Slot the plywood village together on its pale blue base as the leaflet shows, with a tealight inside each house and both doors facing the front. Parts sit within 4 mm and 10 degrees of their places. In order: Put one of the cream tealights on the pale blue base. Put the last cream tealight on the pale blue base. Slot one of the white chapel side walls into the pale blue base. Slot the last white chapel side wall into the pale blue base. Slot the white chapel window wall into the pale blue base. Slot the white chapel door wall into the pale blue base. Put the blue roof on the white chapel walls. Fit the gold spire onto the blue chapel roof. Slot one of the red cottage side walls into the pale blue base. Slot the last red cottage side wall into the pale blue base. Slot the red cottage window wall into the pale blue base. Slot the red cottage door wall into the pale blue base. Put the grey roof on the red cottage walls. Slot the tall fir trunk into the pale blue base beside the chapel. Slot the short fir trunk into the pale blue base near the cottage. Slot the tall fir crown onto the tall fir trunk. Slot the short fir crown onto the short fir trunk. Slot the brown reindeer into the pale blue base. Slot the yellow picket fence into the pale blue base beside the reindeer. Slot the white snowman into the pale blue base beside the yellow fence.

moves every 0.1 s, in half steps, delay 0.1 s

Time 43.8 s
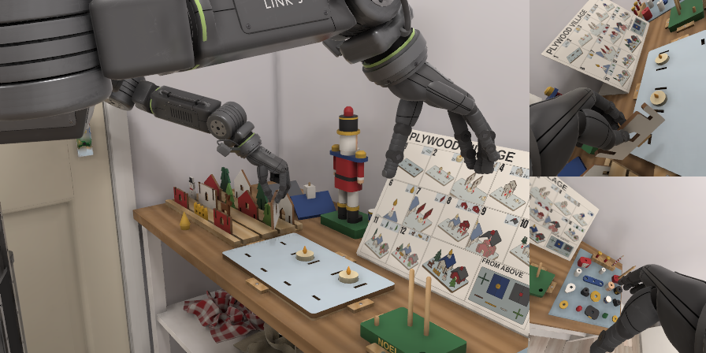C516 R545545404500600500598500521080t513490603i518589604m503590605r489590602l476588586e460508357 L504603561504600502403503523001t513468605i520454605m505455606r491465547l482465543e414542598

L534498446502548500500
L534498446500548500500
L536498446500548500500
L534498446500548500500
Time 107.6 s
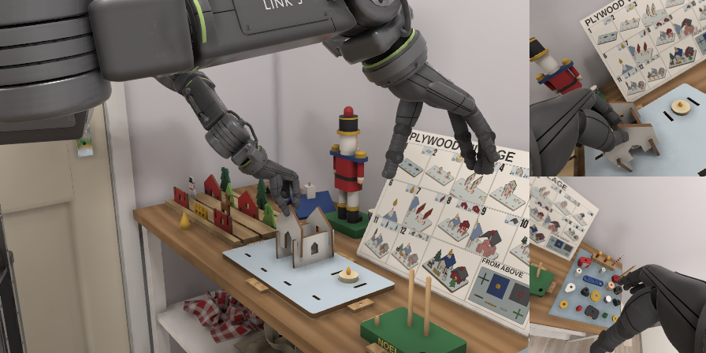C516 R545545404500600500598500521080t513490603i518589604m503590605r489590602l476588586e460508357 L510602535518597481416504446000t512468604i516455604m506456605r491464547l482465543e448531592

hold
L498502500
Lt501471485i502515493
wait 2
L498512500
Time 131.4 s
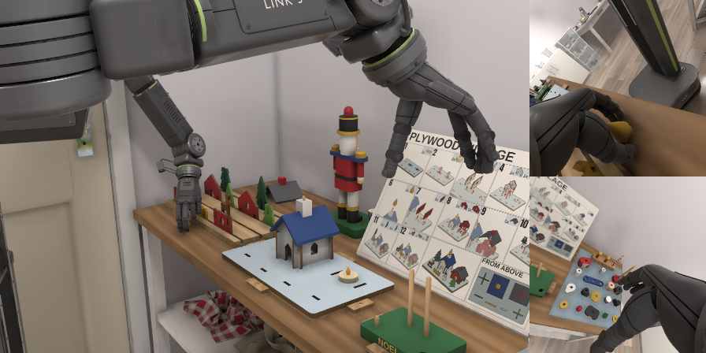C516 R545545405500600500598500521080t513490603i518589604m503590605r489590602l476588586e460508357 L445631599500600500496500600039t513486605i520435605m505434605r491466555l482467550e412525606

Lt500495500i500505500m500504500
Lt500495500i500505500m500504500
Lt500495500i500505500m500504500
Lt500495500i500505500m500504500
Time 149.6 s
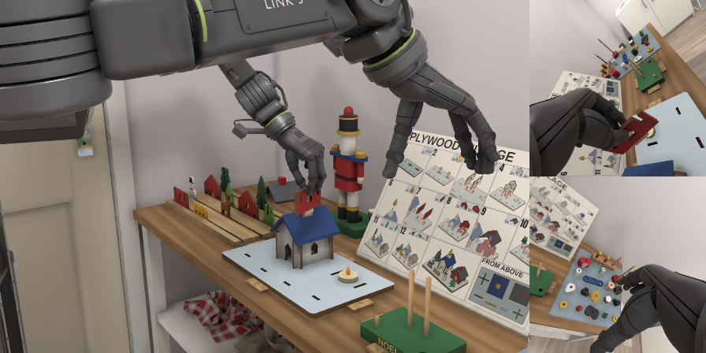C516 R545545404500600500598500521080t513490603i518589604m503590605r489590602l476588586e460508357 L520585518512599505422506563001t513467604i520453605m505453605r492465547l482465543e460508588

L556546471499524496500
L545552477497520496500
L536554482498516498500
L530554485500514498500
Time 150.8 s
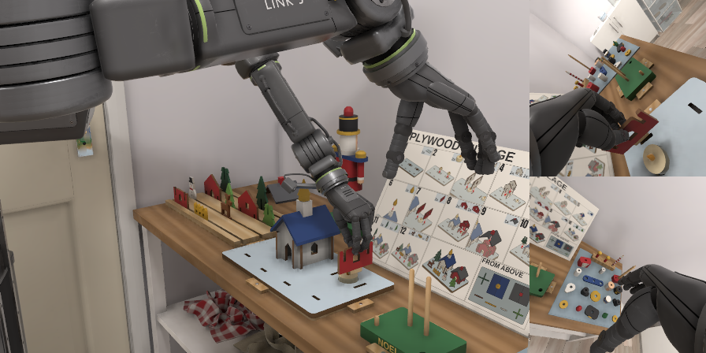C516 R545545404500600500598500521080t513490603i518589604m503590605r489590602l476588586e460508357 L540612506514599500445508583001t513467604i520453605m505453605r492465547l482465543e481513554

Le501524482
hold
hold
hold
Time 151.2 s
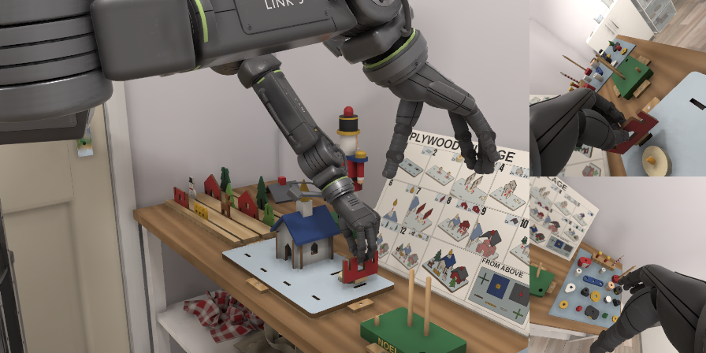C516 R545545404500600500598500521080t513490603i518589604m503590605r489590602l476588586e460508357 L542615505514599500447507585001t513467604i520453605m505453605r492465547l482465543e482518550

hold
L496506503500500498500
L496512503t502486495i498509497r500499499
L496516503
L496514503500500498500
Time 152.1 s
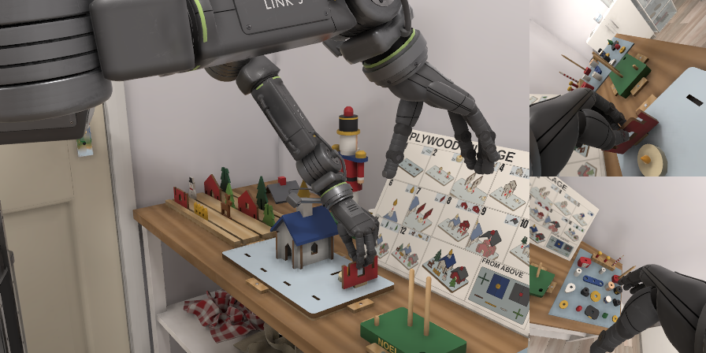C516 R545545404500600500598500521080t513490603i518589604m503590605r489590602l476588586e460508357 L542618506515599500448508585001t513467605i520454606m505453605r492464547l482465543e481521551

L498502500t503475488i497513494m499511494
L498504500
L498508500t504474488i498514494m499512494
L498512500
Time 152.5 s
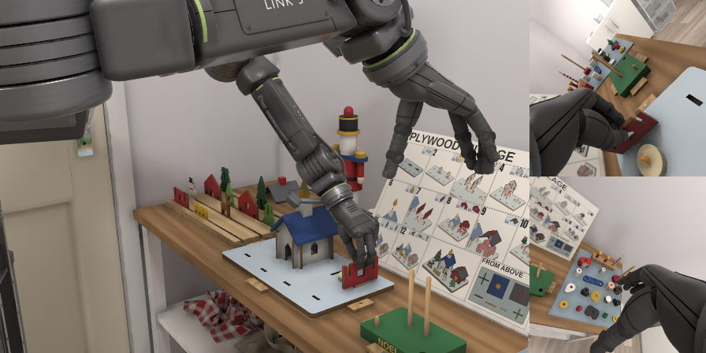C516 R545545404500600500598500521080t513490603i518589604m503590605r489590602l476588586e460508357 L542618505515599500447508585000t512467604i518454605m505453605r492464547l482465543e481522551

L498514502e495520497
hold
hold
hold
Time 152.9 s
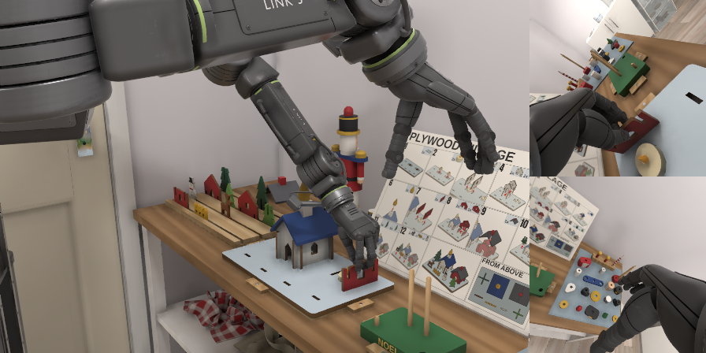C516 R545545404500600500598500521080t513490603i518589604m503590605r489590602l476588586e460508357 L542620505516599500447508585000t513467605i523455605m506454605r492464547l482465543e480524550

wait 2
L496504501t503480491i494511495m499508496
L496502501t501493498i498503499m500503499
Lt500501500i501500500m500499500
L498498502t500501500i501499500m500499500
L496488503t500502500i501498500m500498500
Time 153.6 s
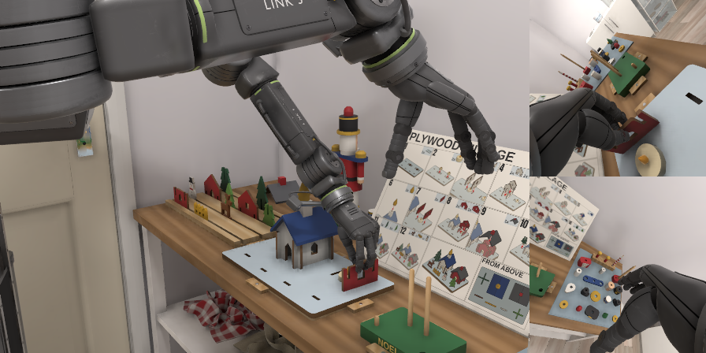C516 R545545404500600500598500521080t513490603i518589604m503590605r489590602l476588586e460508357 L542620505516599500447508585003t513469605i524454605m506453605r492464547l482465543e480524550

L496474503t500502500i500498500m500498500
L496464503t500505500i501494500m500494500r500501501l500500501
L496460501t500507500i499492500m500493500l501502502
L498470500i498493500r500500504l501502504
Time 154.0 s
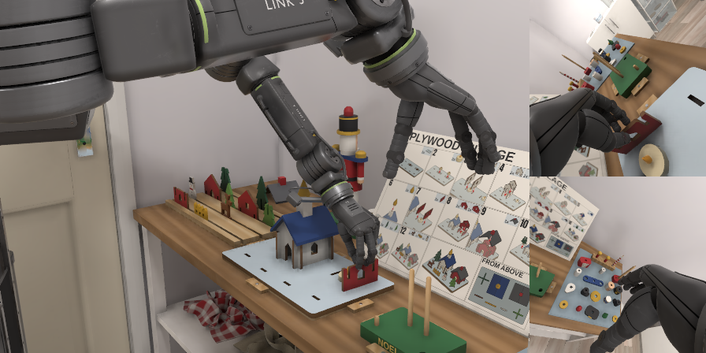C516 R545545404500600500598500521080t513490603i518589604m503590605r489590602l476588586e460508357 L542616506516599500447508585010t513472605i524450605m506449605r492465547l482465543e481519552

Lr500501504l500501503
Li497499500r500501506l500500502
Ll500500501
Lr500501504l500500501
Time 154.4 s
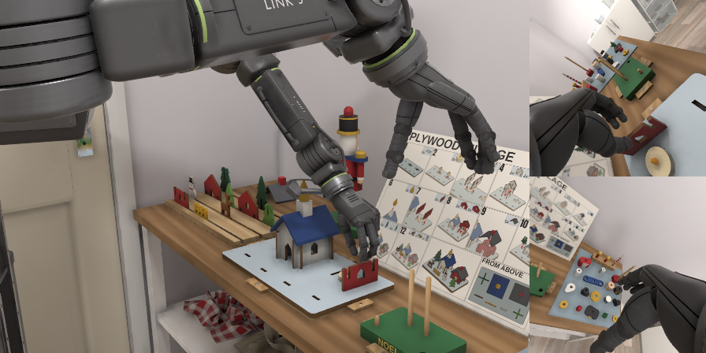C516 R545545404500600500598500521080t513490603i518589604m503590605r489590602l476588586e460508357 L542613505515599500447508585020t513477605i522444605m506445605r492466551l482467547e481517553

Lr500500502l500500501
L489482506500498500500l500500501
L476456514502494500500l500500501
L455430525504488499500l500500501
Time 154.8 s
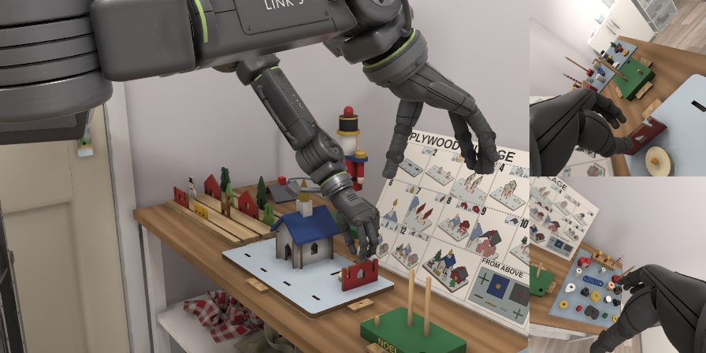C516 R545545404500600500598500521080t513490603i518589604m503590605r489590602l476588586e460508357 L541611506516599501446508584020t513477605i520445605m506445605r492466555l482467548e481515555

L434414534506486499500l501500502
Re502502502 L414418545508480499500e458430595
L399436552512472498500
L389460557514464498500e435494605
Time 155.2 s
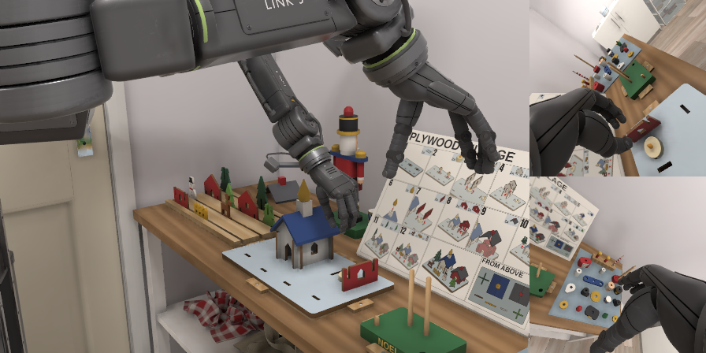C516 R545545404500600500598500521080t513490603i518589604m503590605r489590602l476588586e460508357 L531599512516599506439505579020t513477605i520445605m506445605r492466555l482467550e476506567

L384480562514462498500e421532605
L383490570514466498500e407552605
L385496582512468498500e401546596
L394500589514468500500e405534581
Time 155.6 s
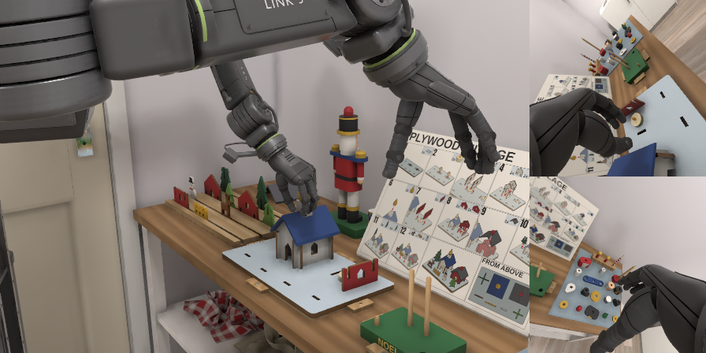C516 R545545404500600500598500521080t513490603i518589604m503590605r489590602l476588586e460508357 L512595522515597517424501566020t513477605i520445605m506445605r492466555l482467550e464508584

L407500591514464500500e409534564
L417502595516462500500e407532557
L423502605516460500500e407520551
L428502612516460498500e404508547
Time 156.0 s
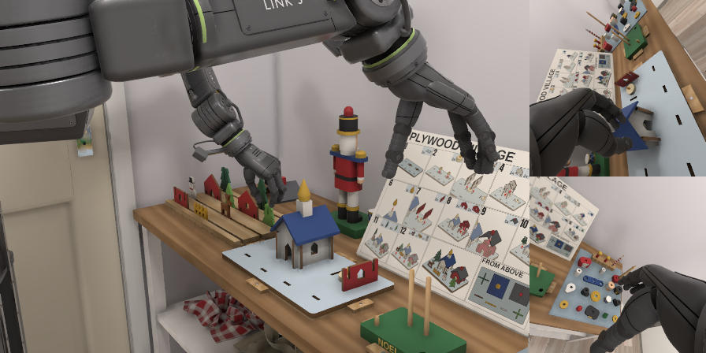C516 R545545404500600500598500521080t513490603i518589604m503590605r489590602l476588586e460508357 L495595540511595528411496546020t513477605i520445605m506445605r492466555l482467550e443515599

L429502616516462498500e393510543
L429502618516462498500e388508537
L427502620516462500500e391498531
L429500620516462500500
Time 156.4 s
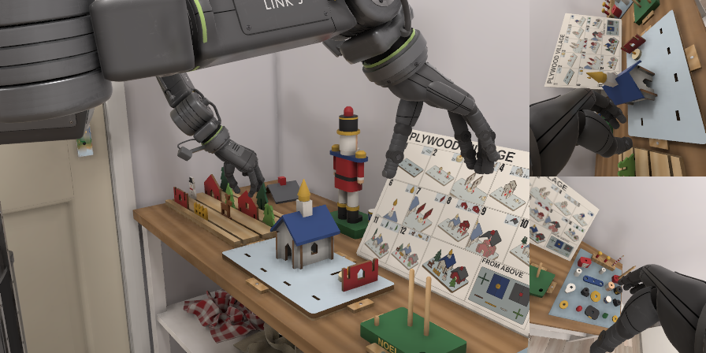C516 R545545404500600500598500521080t513490603i518589604m503590605r489590602l476588586e460508357 L483596559505592538403495526020t513477605i520445605m506445605r492466555l482467550e425516606

L431500620516462498500
L431500620516464498500
L429500620516464498500
L429500618516464498500
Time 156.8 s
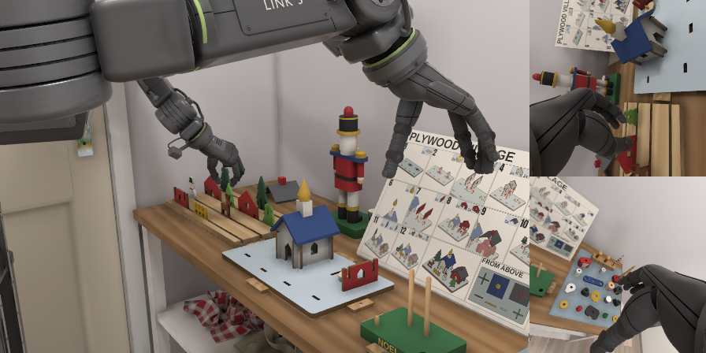C516 R545545404500600500598500521080t513490603i518589604m503590605r489590602l476588586e460508357 L473595577498589545400495507020t513477605i520445605m506445605r492466555l482467550e411514608

L431500618516462498500
L431502618516462500500
L431500620516462500500
L433500617516464498500
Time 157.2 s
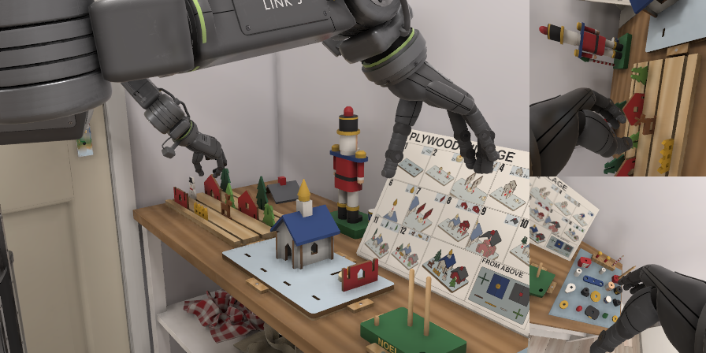C516 R545545404500600500598500521080t513490603i518589604m503590605r489590602l476588586e460508358 L461596597489585551401496485020t513477605i520445605m506445605r492466555l482467550e396511607

L433500615516462498500
L438506609516464498500
L444516596516466498500
L454530582512472498500
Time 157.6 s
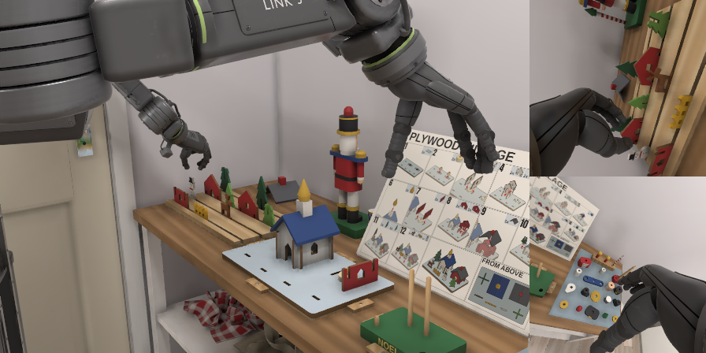C516 R545545404500600500598500521080t513490603i518589604m503590605r489590602l476588586e460508358 L450596616478581555407499464020t513477605i520445605m506445605r492466555l482467550e387508605

L460544571510480498500
L465556560506486499500
L469562549506488499500
L476564542506490499500
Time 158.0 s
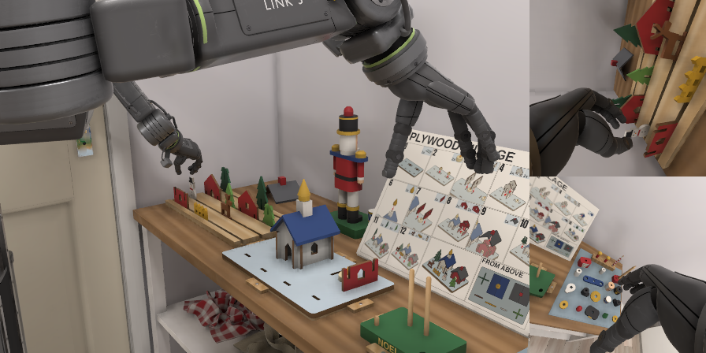C516 R545545405500600500598500521080t513490603i518589604m503590605r489590602l476588586e460508358 L443605629472578556412502453020t513477605i520445605m506445605r492466555l482467550e391510606

L479562536504490499500
L484550527504492499500
L490530514
hold
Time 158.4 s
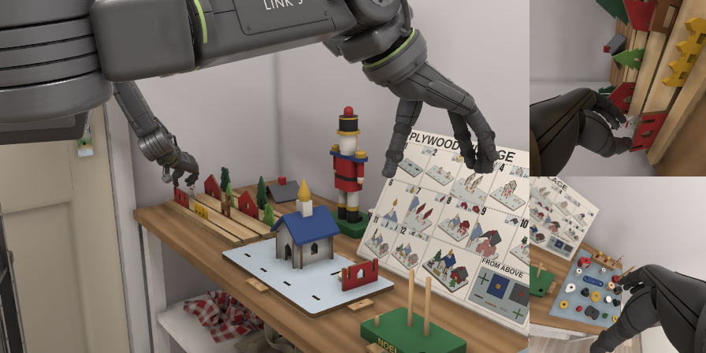C516 R545545405500600500598500521080t513490603i518589604m503590605r489590602l476588586e460508358 L440614634470577556414503449020t513477605i520445605m506445605r492466555l482467550e398513607

hold
hold
hold
hold
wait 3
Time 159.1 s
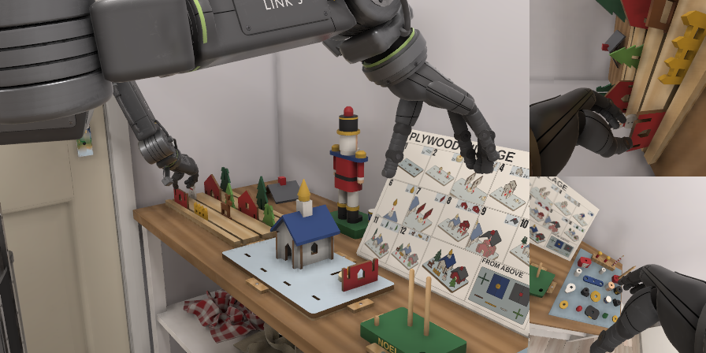C516 R545545405500600500598500521080t513490603i518589604m503590605r489590602l476588586e460508358 L440615634469577556414504448020t513477605i520445605m506445605r492466555l482467550e399514607

L498500498
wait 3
L500512498
L500524500498498500500
L498530500
L498530500
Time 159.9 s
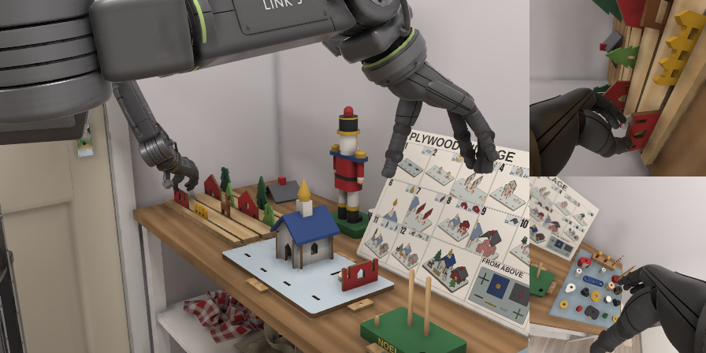C516 R545545405500600500598500521080t513490603i518589604m503590605r489590602l476588586e460508358 L440617634469577556415503448020t513477605i520445605m506445605r492466555l482467550e401515607

L498520498
hold
hold
hold
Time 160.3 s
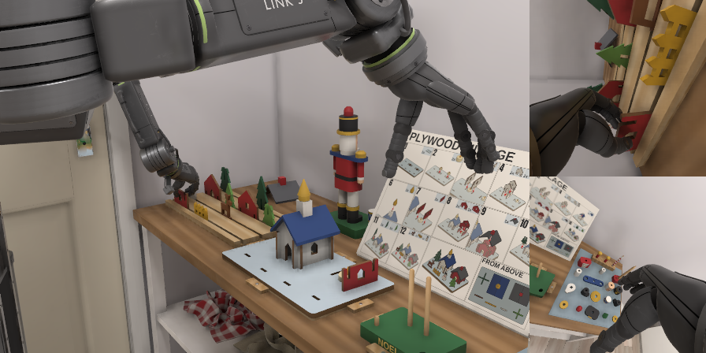C516 R545545405500600500598500521080t513490603i518589604m503590605r489590602l476588586e460508358 L440620634469577555415503448020t513477605i520445605m506445605r492466555l482467550e404518607

Lt500495500i500503500m500503500
Lt500493500i500506500m500505500
hold
Lt500493499i500506500m500505500
Lt500494500i500506500m500505500
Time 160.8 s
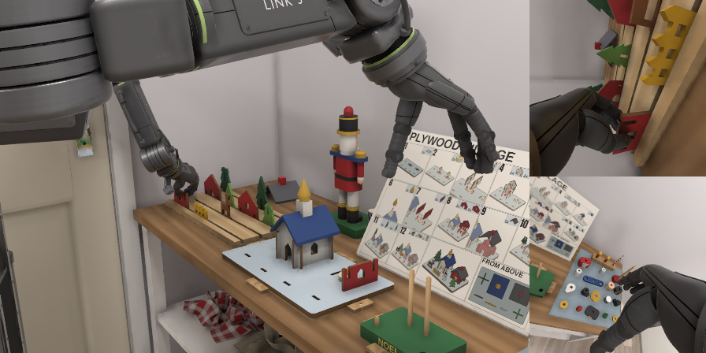C516 R545545405500600500598500521080t513490603i518589604m503590605r489590602l476588586e460508358 L440620634469577555415503448010t513472605i520449606m506449605r492466555l482467550e404518607

Lt500494500i500506500m500505500
Lt500500499m500505500
Lt500495498i499503499m499502499
Lt501488496i498505498m499503498r500500498l500500499
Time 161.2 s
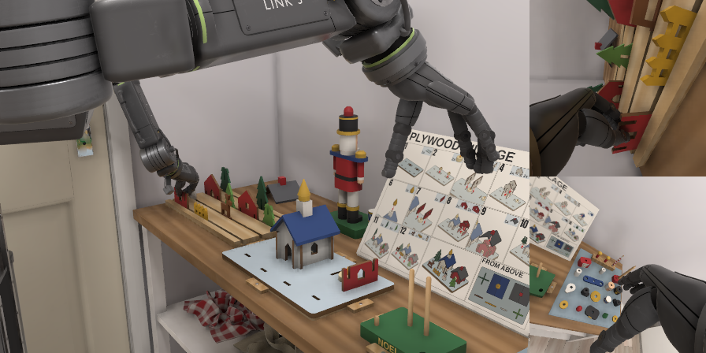C516 R545545404500600500598500521080t513490603i518589604m503590605r489590602l476588586e460508358 L440620634469577555415503448003t513470605i521454606m506453606r492466555l482467550e404518607

Lt502482493i498507497m499504497l500500498
L498498500m500506497r500500497
L498490500i498509496m500507496l500500498
L500482500r500500498l500500498
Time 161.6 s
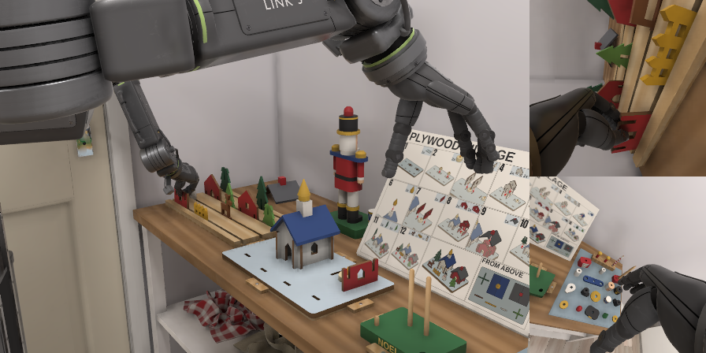C516 R545545405500600500598500521080t513490603i518589604m503590605r489590602l476588586e460508358 L440620634469577555415503448001t513467604i520453606m506453605r492466553l482467548e404517607

L498474498r500500498
L498468498t502484494m499507497r500500498l501499498
L498464500
L500462500r500500498l500499498
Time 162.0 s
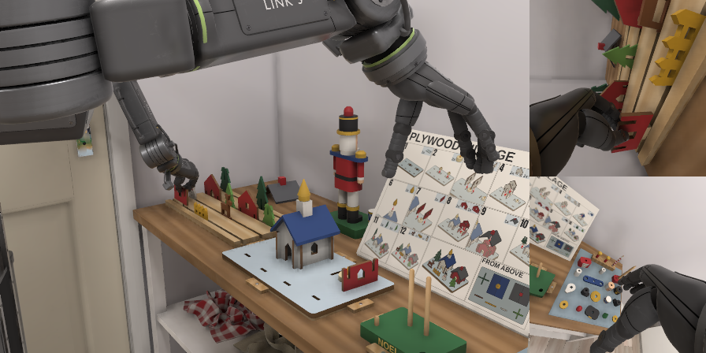C516 R545545405500600500598500521080t513490603i518589604m503590605r489590602l476588586e460508358 L440616634468577555415503448001t512467604i520454606m506453605r492466551l483466546e400515607

L498472500
hold
Lr499499498l500500498
hold
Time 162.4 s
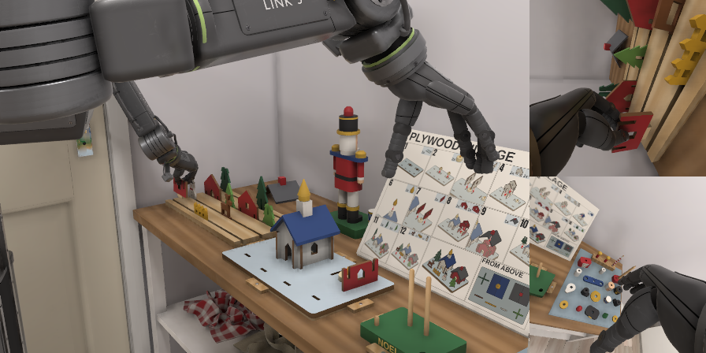C516 R545545405500600500598500521080t513490603i518589604m503590605r489590602l476588586e460508358 L440612634468577555415503448001t512467604i520454606m506453605r492466549l482466544e397513607

hold
L510472488502504500500
L523442476502510500500
L533414465500514500500r500499499l500499500
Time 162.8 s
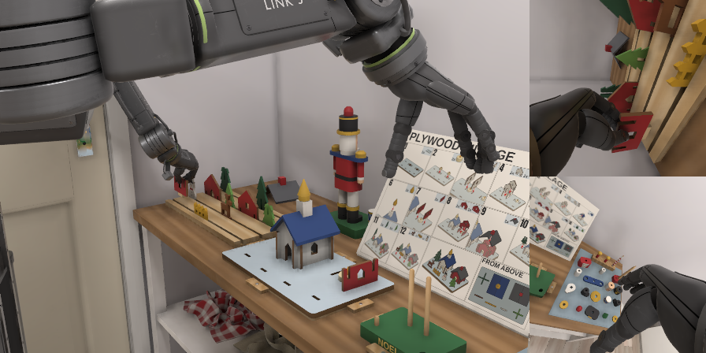C516 R545545405500600500598500521080t513490603i518589604m503590605r489590602l476588586e460508358 L441610633469577556414503449001t512467604i520454606m506453605r491465547l482466543e396512607

L540400457500518500500
L542394455500520500500
L544390455500520498500
L546390455500520498500
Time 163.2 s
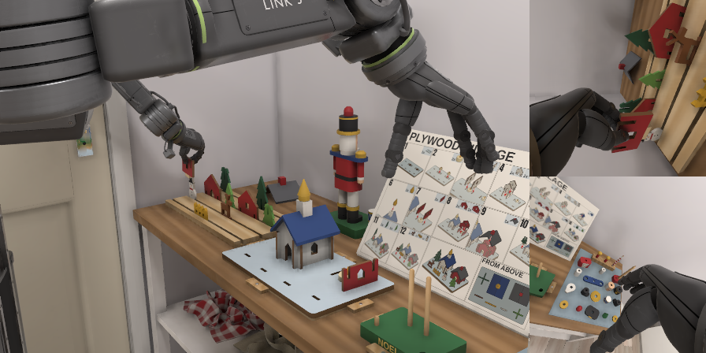C516 R545545404500600500598500521080t513490603i518589604m503590605r489590602l476588586e460508358 L448594626475577559410503457001t512467604i520454606m506453605r491465547l482465543e387507605

L547392452500520498500
L552400446500520500500
L561412438500522500500
L570436429500530498500
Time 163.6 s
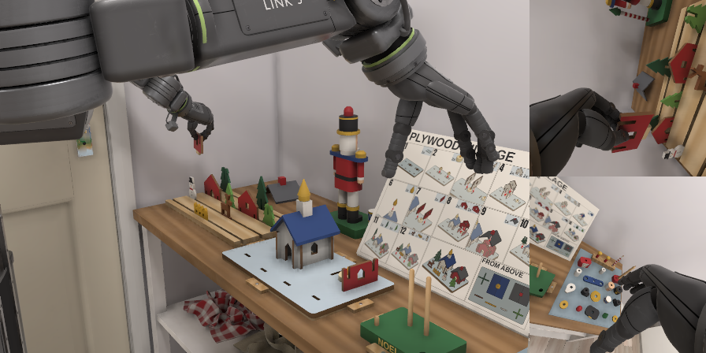C516 R545545405500600500598500521080t513490603i518589604m503590605r489590602l476588586e460508358 L457576618482577561405503468001t512467604i520454606m506453605r491465547l482465543e380504603

L579460421500536498500
L582478417500540498500
L586490414500540498500
L586496412500540498500
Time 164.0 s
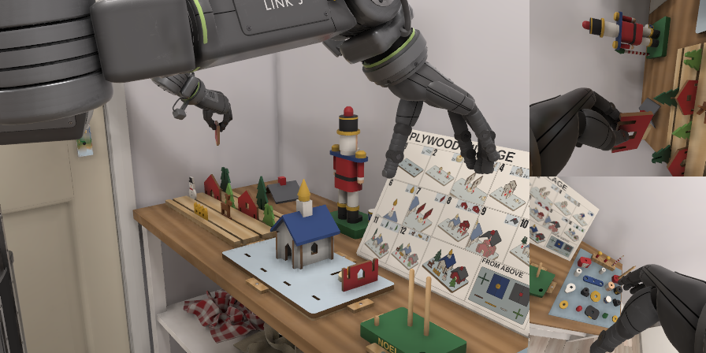C516 R545545405500600500598500521080t513490603i518589604m503590605r489590602l476588586e460508358 L473569604497577563401504490001t512467604i520454606m506453605r491465547l482465543e389506606

L588500412500538498500
L588500412499538496500
L588500412499538496500
L588498412500538498500
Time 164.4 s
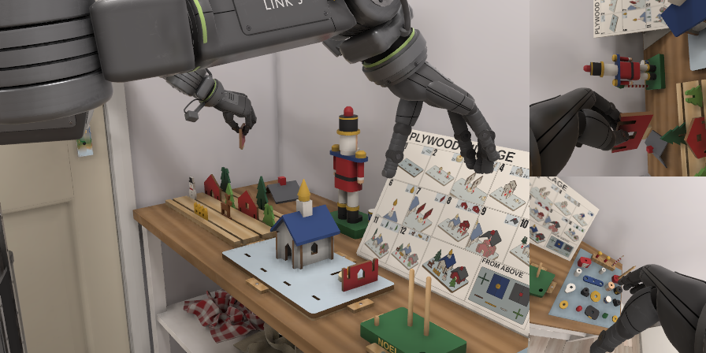C516 R545545405500600500598500521080t513490603i518589604m503590605r489590602l476588586e460508358 L486569591510577563401505509001t512467604i520454606m506453605r491465547l482465543e400509608

L588498412500538498500
L588498414500538498500
L588498414499538496500e589514488
L588498414497540496500
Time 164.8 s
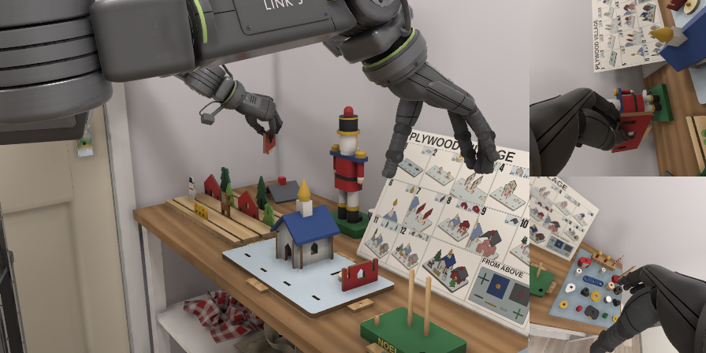C516 R545545404500600500598500521080t513490603i518589604m503590605r489590602l476588586e460508357 L502569576523577559405505531001t512467604i520454606m506453605r491465547l482465543e415514607

L584498414498540498500
L576498414500538498500
L565498411500538498500
L552500403499536496500
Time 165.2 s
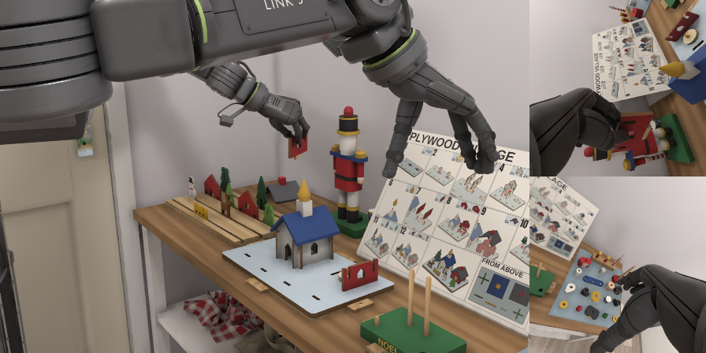C516 R545545404500600500598500521080t513490603i518589604m503590605r489590602l476588586e460508357 L517569562536577552414506551001t512467604i520454606m506453605r491465547l482465543e429516604

L539506399500534498500
L528520405498530498500e562516468
L518532416498526498500
L511544438498520498500
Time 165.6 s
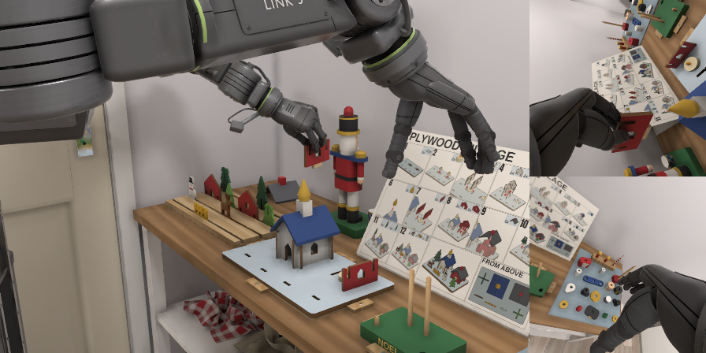C516 R545545404500600500598500521080t513490603i518589604m503590605r489590602l476588586e460508357 L524571545546577544425507566001t512467604i520454606m506453605r491465547l482465543e441519600

L507550454500516498500
L503556467500512500500
L503556469500510500500
L502556471500508500500
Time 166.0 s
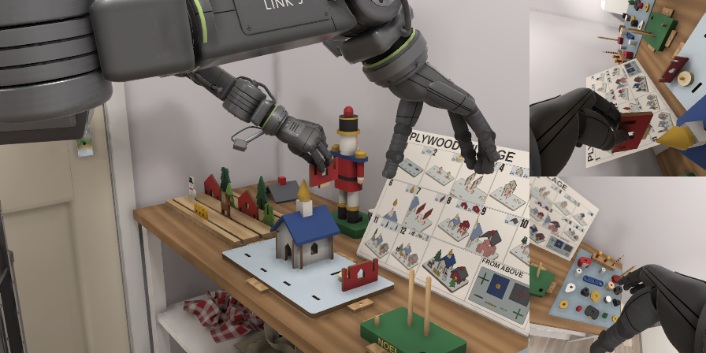C516 R545545404500600500598500521080t513490603i518589604m503590605r489590602l476588586e460508357 L526580537550577540431508572001t512467604i520454606m506453605r491465547l482465543e446523596

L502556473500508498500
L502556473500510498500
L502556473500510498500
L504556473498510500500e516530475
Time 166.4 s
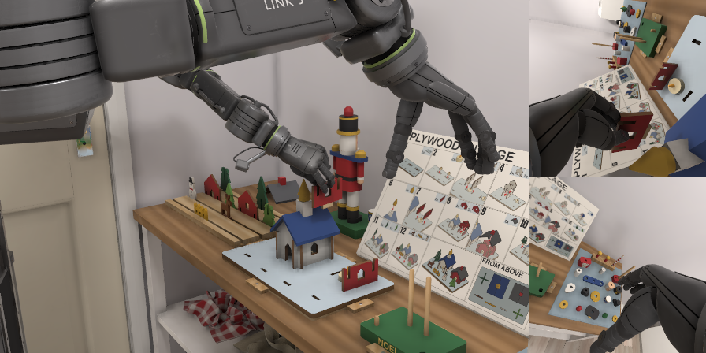C516 R545545404500600500598500521080t513490603i518589604m503590605r489590602l476588586e460508357 L527590532553576537435508576001t512467604i520454606m506453605r491465547l482465543e449530592

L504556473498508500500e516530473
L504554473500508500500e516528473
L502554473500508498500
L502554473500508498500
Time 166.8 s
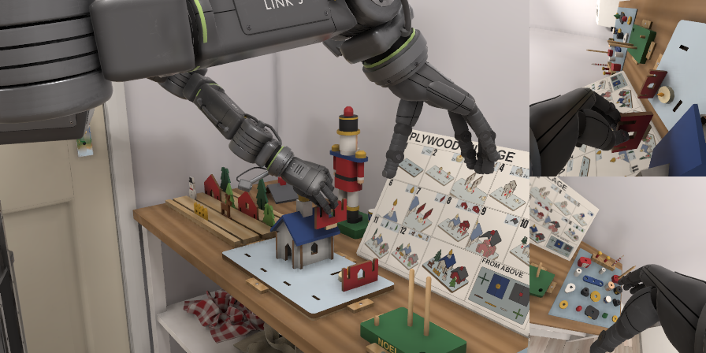C516 R545545404500600500598500521080t513490603i518589604m503590605r489590602l476588586e460508357 L529600527555576534439508579001t512467604i520454606m506453605r491465547l482465543e452536587

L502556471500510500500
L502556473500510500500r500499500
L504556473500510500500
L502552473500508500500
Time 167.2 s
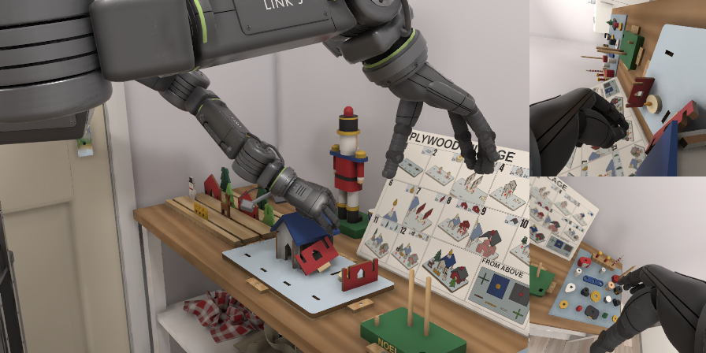C516 R545545404500600500598500521080t513490603i518589604m503590605r489590602l476588586e460508357 L530610522557576531444508582000t513461603i520457605m505456604r491464547l482465543e453542582

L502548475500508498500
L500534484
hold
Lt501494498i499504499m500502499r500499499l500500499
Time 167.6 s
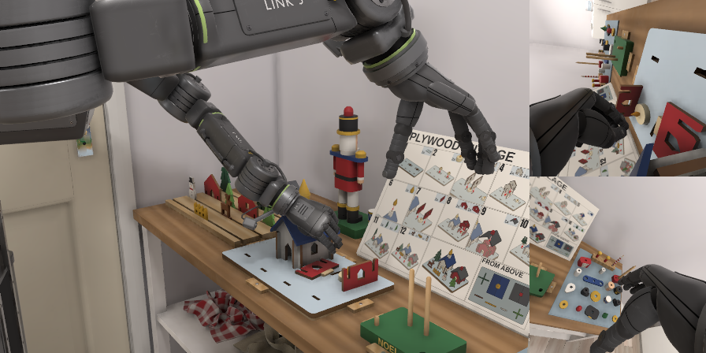C516 R545545404500600500598500521080t513490603i518589604m503590605r489590602l476588586e460508357 L530616519558576529447508584000t513461603i520457605m505456604r491464547l482465543e453547578

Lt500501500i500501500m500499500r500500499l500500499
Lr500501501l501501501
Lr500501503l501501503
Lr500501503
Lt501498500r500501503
